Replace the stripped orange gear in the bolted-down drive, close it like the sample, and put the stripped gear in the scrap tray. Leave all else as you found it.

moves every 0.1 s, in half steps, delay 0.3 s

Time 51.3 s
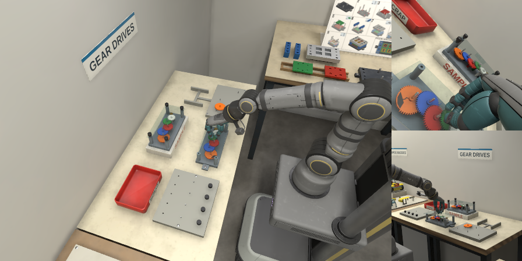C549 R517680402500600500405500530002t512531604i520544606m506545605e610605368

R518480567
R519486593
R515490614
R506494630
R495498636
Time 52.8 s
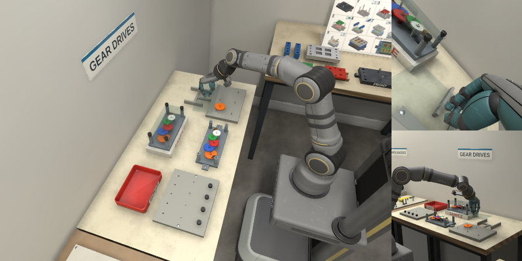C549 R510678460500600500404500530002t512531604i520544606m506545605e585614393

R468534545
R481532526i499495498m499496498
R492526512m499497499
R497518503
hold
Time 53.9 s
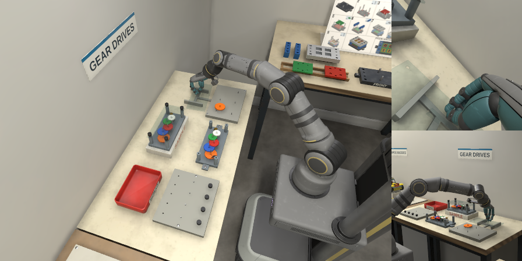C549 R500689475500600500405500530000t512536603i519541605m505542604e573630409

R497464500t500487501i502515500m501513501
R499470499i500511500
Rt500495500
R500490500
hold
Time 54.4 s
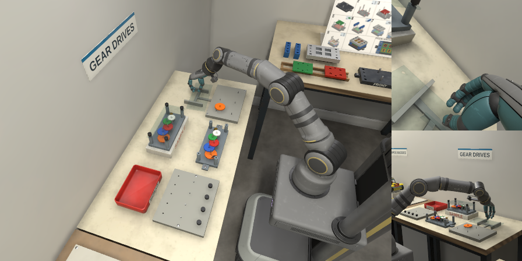C549 R500685475500600500405500530016t513525604i521553606m506554605e573630409

hold
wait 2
Rt499496501i499505501m499496498
Rt499486502i497516502m498486487
Rt500475501i495526500m499479471
Rt500472498i494526497m500484466
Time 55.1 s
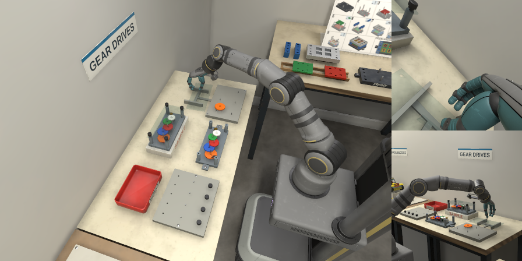C549 R500683475500600500405500530022t513522604i520557606m506557605e573630409

Rt501479497i495518496m501494471
Rm501500484
Rm501500493
Rm500500497
Rt500501500i500496501
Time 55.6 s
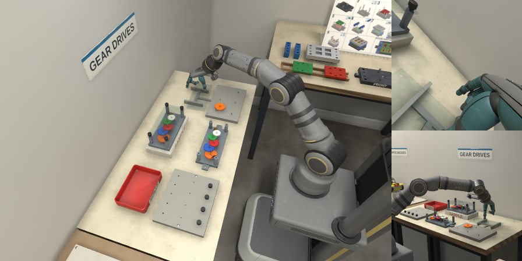C549 R500683475500600500405500530054t512494605i514586605m505536570e573630409

R503494489500502500500t500506501i500488502
R508486474500506500500t500511501i500483501
R514480450500510500500t500515501i500486501
R521478429500512500500t500513500i500489500
R529480406500512500500t500511500i500495500
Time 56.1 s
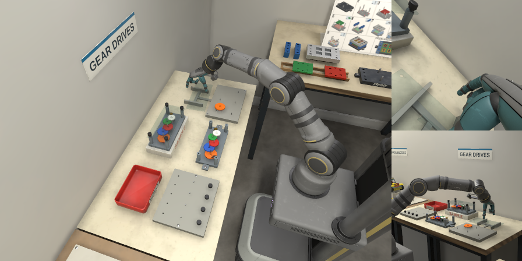C549 R500683475500600500405500530054t513493604i513582605m505537562e573630408

R536482387500512500500t500505500i500496500
R540484377499510499500t500505500i500496500
R541488370499510499500
R541492370499510499500t500504500
R542494369499512499500t500501500i500497500
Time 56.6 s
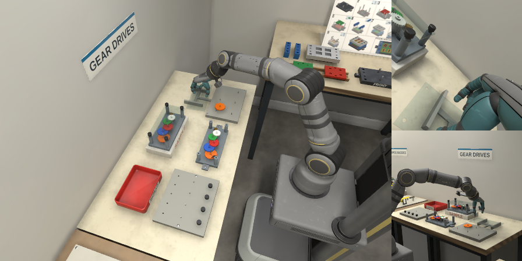C549 R505679459499600501407499538031t513509605i513568605m505537562e580617396

R541498370499512499500t500499500i499500500
R541502370499512499500t500501500
R538508379499512499500i500501500
R534512389499512499500
R529516409499512499500
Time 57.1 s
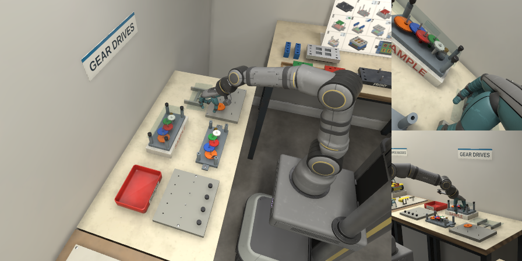C549 R513677433499600500411499545027t513512605i513564606m505537562e595607379

R521520429499512499500
R513524454
R507528476
R503528491
R501526499
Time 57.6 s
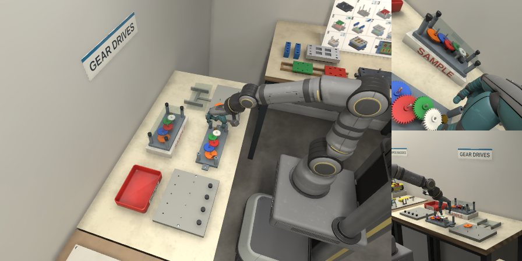C549 R519680413500600500415500552026t513513605i513565606m505537562e609605371

R500522500
R499516501
R499510501
hold
hold
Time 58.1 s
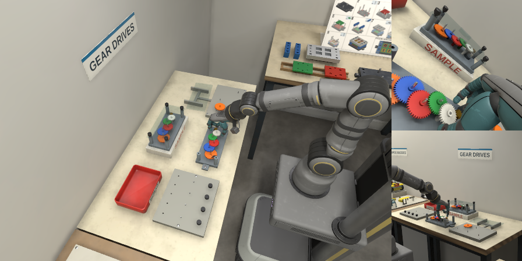C549 R520685410500600500415500553026t513513605i513565606m505537562e609605371

hold
hold
R500502503
hold
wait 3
Rt500505500i500495500
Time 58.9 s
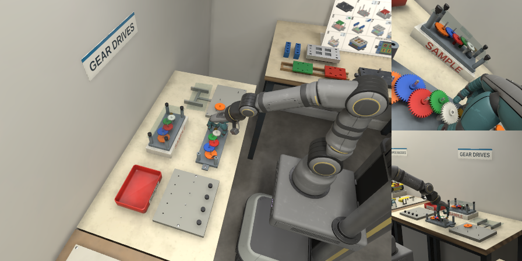C549 R520686411500600500415500553026t513513605i513565606m505537562e608605371

hold
Rt500505500i500495500
Rt500505500i500494500
Ri500494500
Rt500504500i500494500
Rt500502499i500496499
R500500500t500509498i501491497m500500499
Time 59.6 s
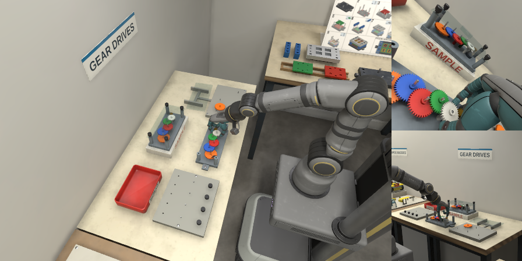C549 R520686411500600500415500553018t513518605i513560606m505537562e608605371

Rt501515496i502485495m500500497
Rt501517495i502484495
R500496500t501517495m500500497
R499492501m500500497
R499484501t501516496
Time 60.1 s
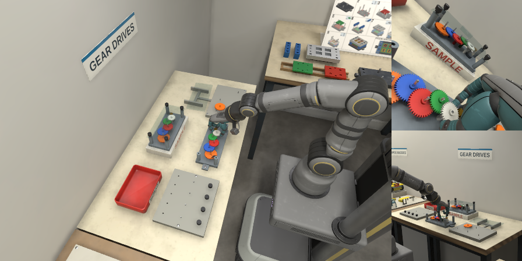C549 R520686411500600500415500553014t513520604i513556605m505537561e608605371

R499476501m500500497
R500468500
R500462500
R496464493m500500498
R487470479
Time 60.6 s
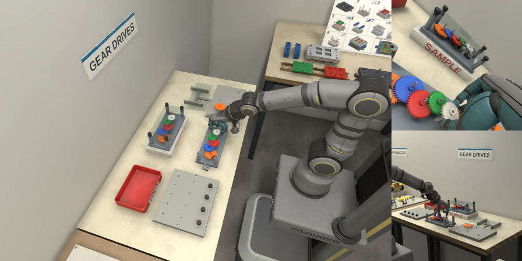C549 R520684411500600500415500553014t513521604i513556605m505537557e609605371

R475476457
R463482434m500501498
R453488413
R442492395
R437494384
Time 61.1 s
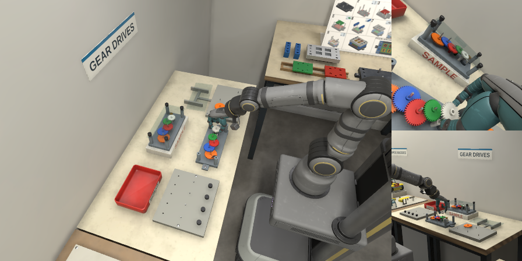C549 R518678408500600500415500553014t513521604i513556605m505537554e611605370

R434496378
R432500377
R432506374
R432512374
R434516376
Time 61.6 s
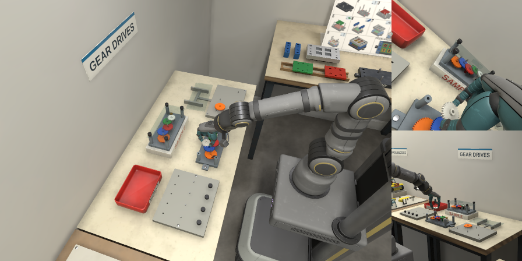C549 R508676388501600500415500553014t513521604i513556605m505538552e606605369

R432520377
R434522378
R434524378
R434526378
R438526383
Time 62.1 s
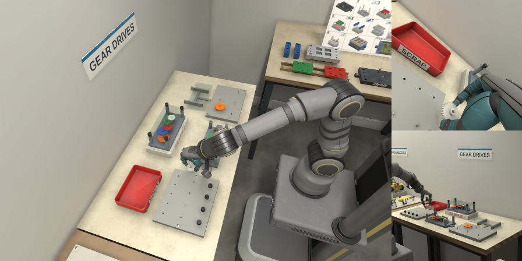C549 R494678363501600500415501553014t513521604i513556605m505538552e590608370

R442528392
R453526411
R462528430
R473528453
R485528475
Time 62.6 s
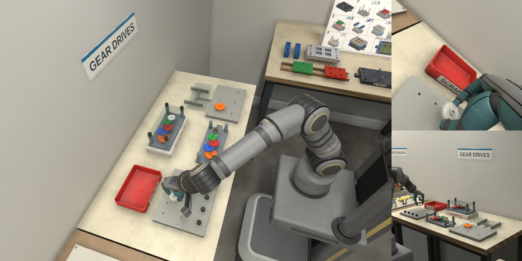C549 R481683339501600500415501553014t513521604i513556605m505538552e571617365

R493526490
R499520499499500501500
R501514501
R501506501
hold
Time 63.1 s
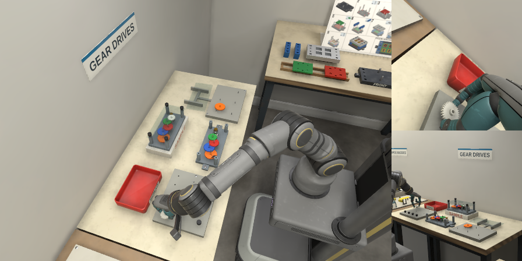C549 R476689329500600500415500553014t513521604i513556605m505538552e563624359

hold
R500498503t501512497i502488496
R500496503t500504499i500496499
Rt500499500i500501500
R500494503t500499500i500501500
R501492501t500498500i500502500
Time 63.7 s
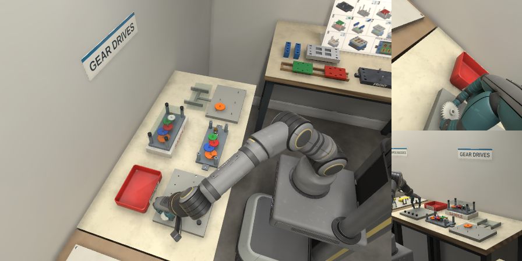C549 R476691329500600500415500553014t513520604i513556605m505538552e563624359

R501486501t500498500i500502500
R500482500t500494500i500506500m500500502
R502476504t500493500i500508500m500499505
R507474518500494500500
R518472536500488500500t500497500m500500505
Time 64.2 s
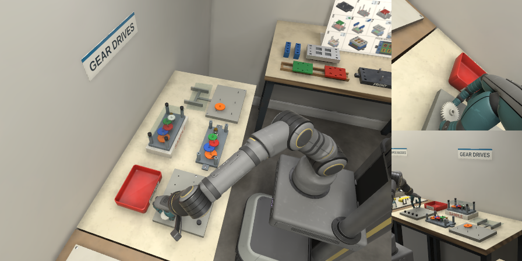C549 R476689329500600500415500553019t513518604i512559605m505538552e563624359

R530472562500482500500m500500505
R543472582500478500500
R553474606500478500500m500499503
R564474622500478500500m500500502
R568476631500478500500m500500501
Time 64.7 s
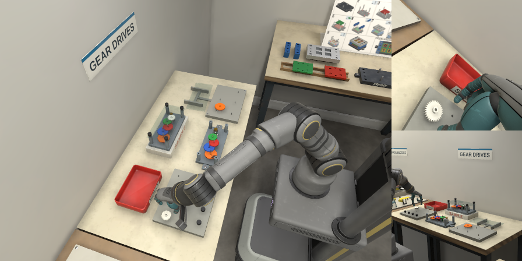C549 R479684334500600500412500548028t513511604i512567605m505537560e568620362

R570478636501478499500
R568482637501478499500
R568484637501478499500
R568486637500478500500
R570488636500478500500
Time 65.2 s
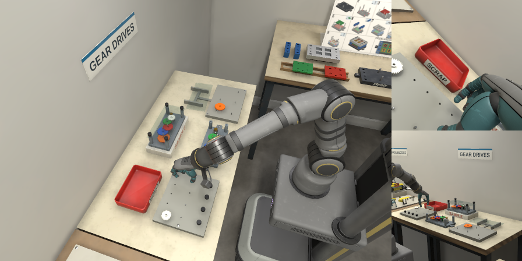C549 R491680358500600500406500533028t513511604i512567605m505537562e587609371

R568494637500478500500
R568500634501478499500
R562508626500476500500
R556516612500476500500
R544524590500476500500
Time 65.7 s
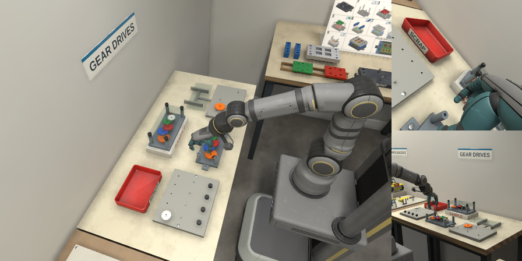C549 R505678385500600500402500519028t513511604i512567605m505537562e603606370

R534528569501478499500
R521530542501484499500
R510530521
R504528507
R500526503
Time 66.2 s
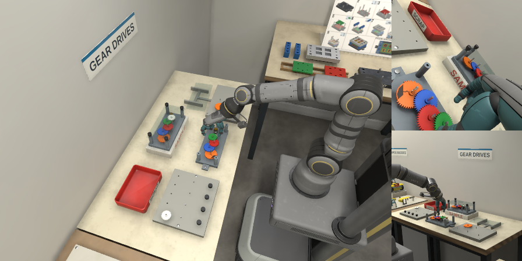C549 R515681405500600499400500504028t513511604i512567605m505537562e605605372

R499520501
R499516501
hold
R500504500
hold
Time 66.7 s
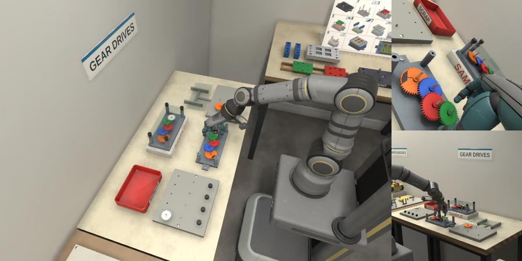C549 R516687407500600500400500501028t513511604i512567605m505537562e603606374

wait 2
Rt500503500i500497500
Rt500505500i500495500
Rt500505500
R497498500t500505500i500495500
Rt500504500i500495500
Rt500504500i500495500
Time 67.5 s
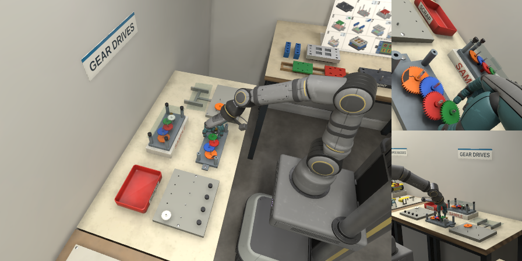C549 R516687406500600500400500501024t513514604i512564605m505537562e603606374

Rt500499500i500495500
Rt500503499
Rt501509498i502491498m500500498
Rt501517497i502486496m500500497
Rt501517496i502485495
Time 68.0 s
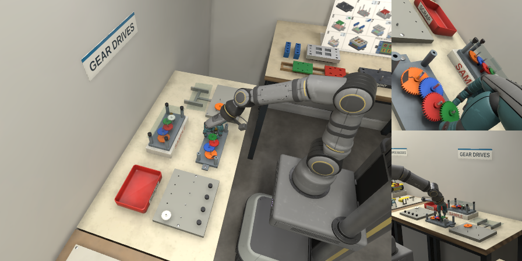C549 R516687406500600500400500501019t513516605i512559606m505537562e603606374

R501496501t502518496i502484495m500500497
R501488501
R500478503m500500497
R499468501
R499460501
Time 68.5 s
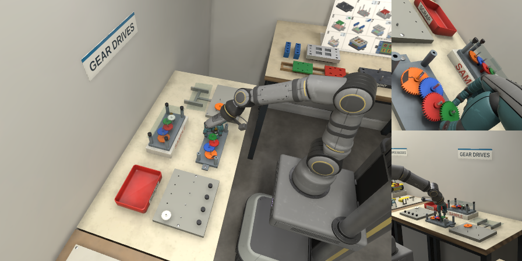C549 R516687406500600500400500501017t513518604i513558605m505537559e603606374

R499456499m500500498
R493460487
R484468471
R471478450m500500498
R460484429
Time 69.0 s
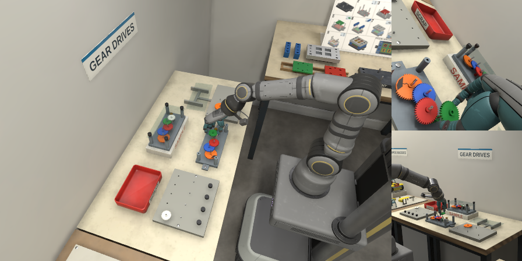C549 R516680406500600500400500501017t513518604i513558605m505537556e605605373

R450490411
R442492395
R438496388
R437500384
R437508384
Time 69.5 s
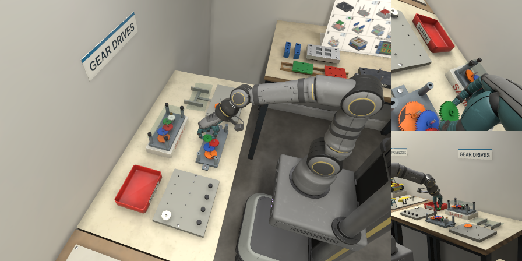C549 R509676394500600500400500501017t513518604i513558605m505537553e605605371

R437514384
R437520384
R438524385
R438526385
R438528388
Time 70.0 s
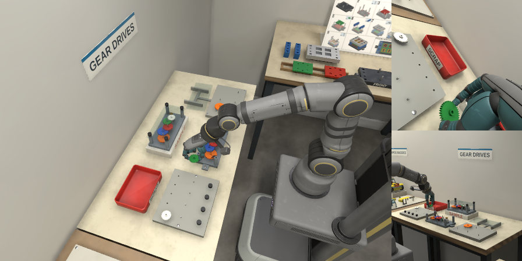C549 R497677371501600500400501501017t513518604i513558605m505537553e598606372

R442530395
R450530408
R460530429
R469528446
R481530468
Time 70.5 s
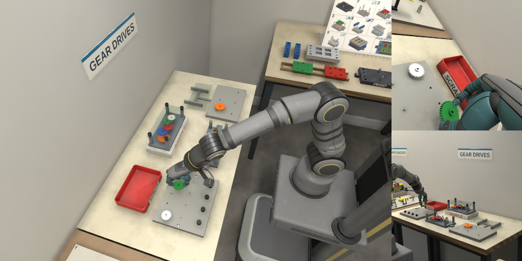C549 R484683349501600500400501501017t513518604i513558605m505537553e584610371

R491530486
R498524496
R500518500
hold
R500504503
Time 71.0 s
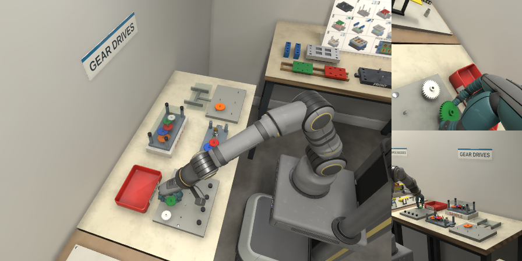C549 R479689340500600500400500501017t513518604i513558605m505537553e575614367

hold
hold
hold
hold
Rt501509498i500492498
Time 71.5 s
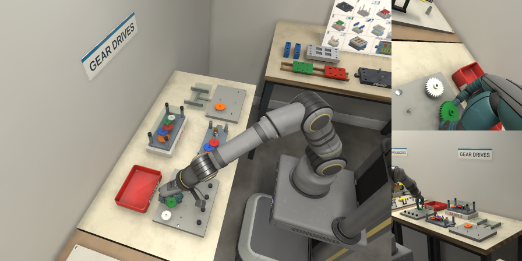C549 R479691340500600500400500501017t513518604i513558605m505537553e574615366

R499496501t501500500i500499500
Rt500499500i500501500
R499494501t500498500i501501500
R501492501t500498500i501502500
R501486501t499498500i500503500
R501482501t500493500i500509500m500500503
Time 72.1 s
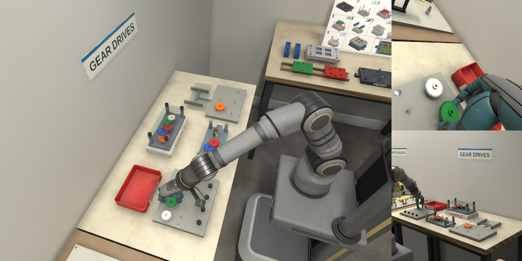C549 R479691340500600500400500501019t513516604i513559605m505537553e574615366

R502476504t500494500m500500505
R507474515500508500500m500500506
R518470531500514500500t500498500m500500505
R532470553500522500500m500500504
R546470574500524500500m500500503
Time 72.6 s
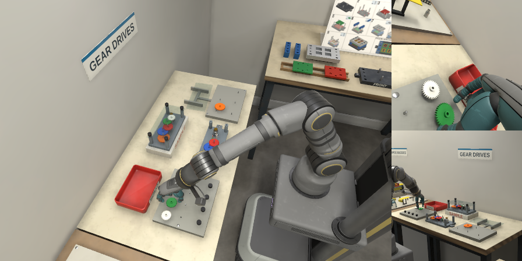C549 R480688340500600500400500501029t513510605i513568605m505537557e575614367

R557470596500526500500
R568470612500524500500
R573472620500526500500
R576476623500526500500
R575480624500526500500
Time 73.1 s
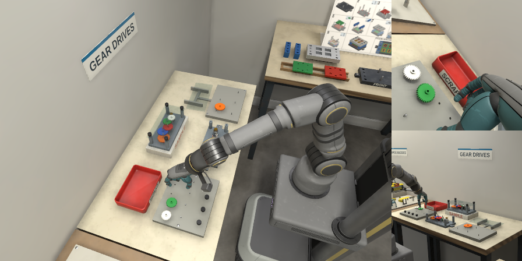C549 R487682352500600500401500516031t513509604i513569605m505537562e584610368

R575484624501524499500
R575494624501524499500
R575504621500524497500
R569518613499526499500
R562526600499526499500
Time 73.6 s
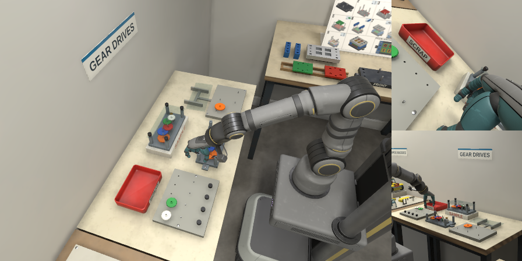C549 R502677377499600500405499532031t513509605i513569605m505537562e601606371

R549532582500526500500
R537532563501524499500
R522530538
R512530520501510499500
R503528506
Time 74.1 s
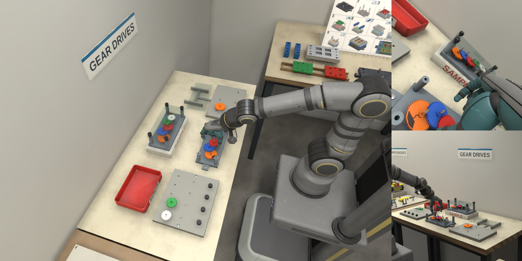C549 R515681397499600499412500548031t513509605i513569605m505537562e610605370

R500524503
R499520501
R499514501
hold
hold
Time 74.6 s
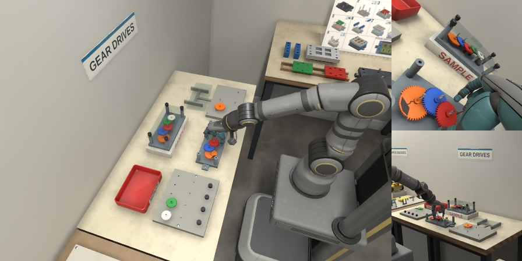C549 R517687401500600500416500554031t513509605i513569605m505537562e609605370

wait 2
Rt500505500i500495500
R500502500
Rt500505500
Rt500504500i500495500
Rt500504500i500495500
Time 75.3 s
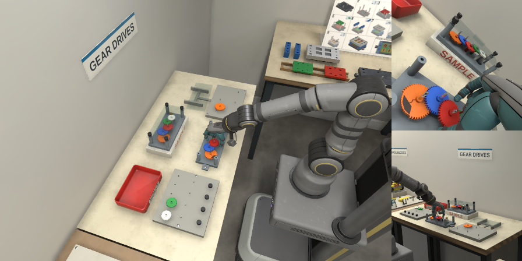C549 R517688401500600500416500554030t513510605i513568605m505537562e608605371

Rt500504500
Rt500501500i500499500
Rt500507499i500494499m500500499
Rt501513497i501488497m500500497
Rt501516496i502484496
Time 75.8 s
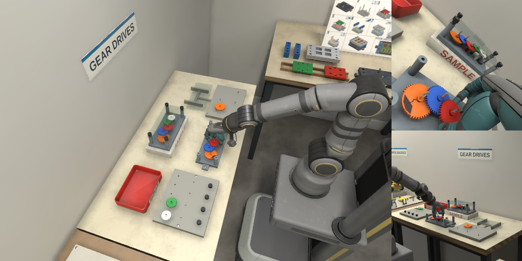C549 R517689400500600500416500554021t513515605i513562605m505537562e608605371

R499496501m500500497
R499490501t501516497i502483496m500500497
R499480501
R499468501m500500497
R501458501t501517496i501484496
R500450500
R496452493m500500498
